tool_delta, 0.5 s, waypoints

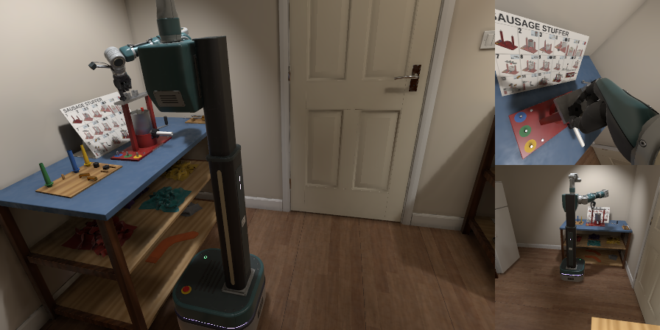R -646 287 1484, 0 100 0, -34 0 94, 12, tips 13 28 124, 15 65 125, 6 44 63, -10 43 56, -22 42 51. Base. Camera 1349, -3 43 90, 100 7 0

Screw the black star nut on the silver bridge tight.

R500500501500499562498t500499500i500501500m500500500r500500501l500500500 B500500500
